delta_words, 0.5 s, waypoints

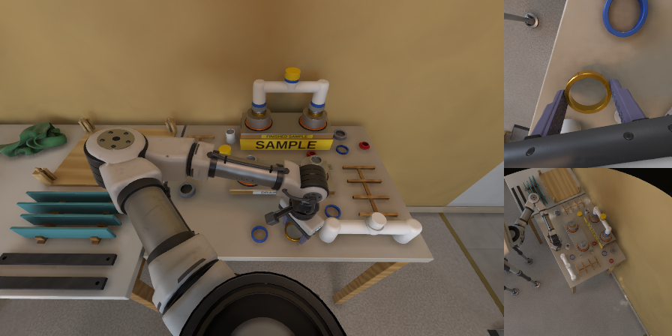R 122 581 274, 0 100 1, -58 -1 81, 57. Base. Camera 1421, 0 75 66, 100 0 0

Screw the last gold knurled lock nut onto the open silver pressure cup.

R right 37 up 61 away 90 ccw 52 close 4 B500500500
